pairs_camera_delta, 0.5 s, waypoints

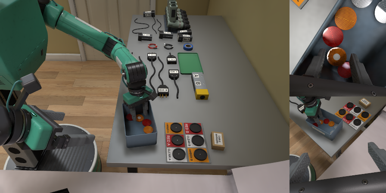R -169 72 512, 52 14 84, 76 37 -54, 110. L -21 79 926, 7 81 58, -83 37 -42, 46. Camera 711, 0 -74 -67

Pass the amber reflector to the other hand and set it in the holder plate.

R: position x=+0 y=+0 z=+0 rotation rx=-0.1 ry=+0.0 rz=+0.0 | L: position x=+1 y=+9 z=+10 rotation rx=-0.1 ry=-5.6 rz=+2.5
